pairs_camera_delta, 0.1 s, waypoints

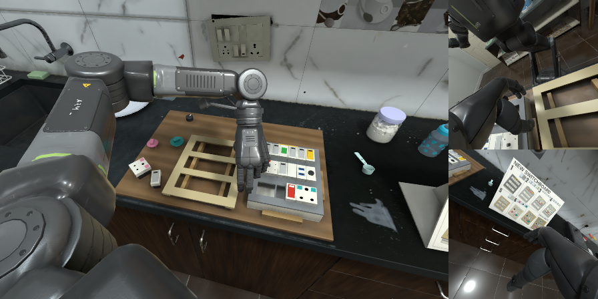R 557 303 127, 2 70 72, 41 -66 63, 96, tips 15 -12 123, 21 106 124, 4 106 125, -13 107 122, -28 104 102. L 47 68 560, 2 70 72, -4 -72 70, 57, tips 15 -11 124, 23 -83 125, 6 -83 125, -10 -41 65, -22 -40 58. Base. Head 38 44. Camera 538, -2 -70 -72

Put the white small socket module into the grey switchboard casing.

R: position x=+1 y=+0 z=+0 rotation rx=+0.1 ry=+0.2 rz=-0.6 thumb thumb_x=+0 thumb_y=+0 thumb_z=+0 index index_x=+0 index_y=+0 index_z=+0 middle middle_x=+0 middle_y=+0 middle_z=+0 ring ring_x=+0 ring_y=+0 ring_z=+0 little little_x=+0 little_y=+0 little_z=+0 | L: position x=-63 y=-10 z=+12 rotation rx=+0.0 ry=-5.6 rz=-5.7 grip=-1 thumb thumb_x=+0 thumb_y=+0 thumb_z=+0 index index_x=+0 index_y=+0 index_z=+0 middle middle_x=+0 middle_y=+0 middle_z=+0 ring ring_x=+0 ring_y=+0 ring_z=+0 little little_x=+0 little_y=+0 little_z=+1 | base forward=+0 left=+0 turn_left=+0.0 | head pan=-0.7 tilt=-0.2
